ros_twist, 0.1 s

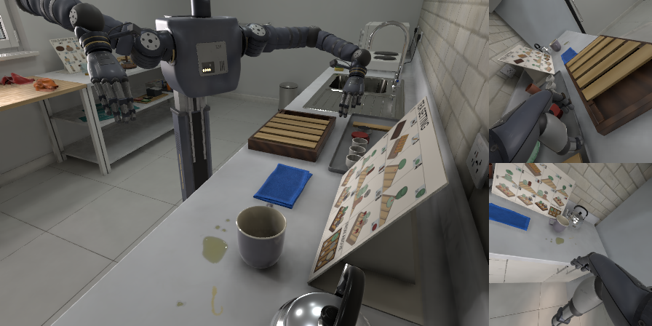R 388 -412 1125, 0 0 -100, 100 0 0, 96, tips 15 -12 123, 21 106 124, 4 106 125, -13 107 122, -28 104 102. L 440 404 974, 4 -8 -100, -49 86 -9, 54, tips 15 -13 124, 23 -81 125, 6 -82 125, -10 -40 66, -21 -39 59. Base. Camera 1137 -576 1364, -71 51 -48, 58 82 0

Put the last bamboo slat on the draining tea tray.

right_twist: {linear: {x: 0.000, y: 0.000, z: 0.000}, angular: {x: 0.00, y: 0.00, z: 0.00}}
right_gripper: {position: 0.096}
right_thumb: {thumb_x: 0.000, thumb_y: 0.000, thumb_z: 0.000}
right_index: {index_x: 0.000, index_y: 0.000, index_z: 0.000}
right_middle: {middle_x: 0.000, middle_y: 0.000, middle_z: 0.000}
right_ring: {ring_x: 0.000, ring_y: 0.000, ring_z: 0.000}
right_little: {little_x: 0.000, little_y: 0.000, little_z: 0.000}
left_twist: {linear: {x: 0.178, y: 0.227, z: 0.001}, angular: {x: 0.15, y: 0.06, z: 0.04}}
left_gripper: {position: 0.054}
left_thumb: {thumb_x: 0.000, thumb_y: 0.000, thumb_z: 0.000}
left_index: {index_x: 0.000, index_y: 0.000, index_z: 0.000}
left_middle: {middle_x: 0.000, middle_y: 0.000, middle_z: 0.000}
left_ring: {ring_x: 0.000, ring_y: 0.000, ring_z: 0.000}
left_little: {little_x: 0.000, little_y: 0.000, little_z: 0.000}
cmd_vel: {linear: {x: 0.000, y: 0.000}, angular: {z: 0.00}}
